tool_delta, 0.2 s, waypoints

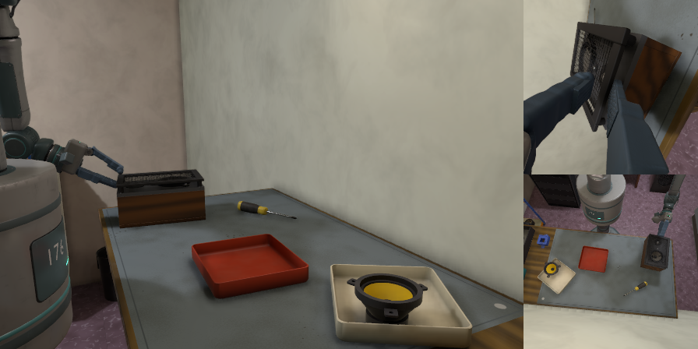R -400 229 1096, 84 47 26, -45 88 -14, 24. Base. Camera 1140, 0 19 98, 100 2 0

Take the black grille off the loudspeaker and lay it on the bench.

R499498501500502495500 B500500500
